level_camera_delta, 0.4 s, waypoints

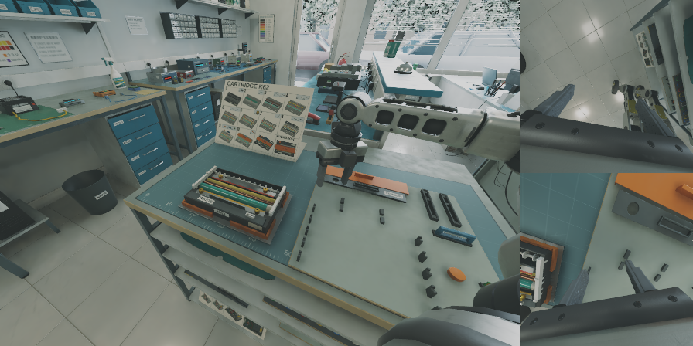R 211 339 414, 0 100 -1, 99 0 15, 66. L -478 213 14, 0 100 0, 91 0 42, 110. Base. Head -25 37. Camera 433, 0 60 80, 100 0 0

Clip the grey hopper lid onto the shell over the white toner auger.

R594500534501542499517 B500500500
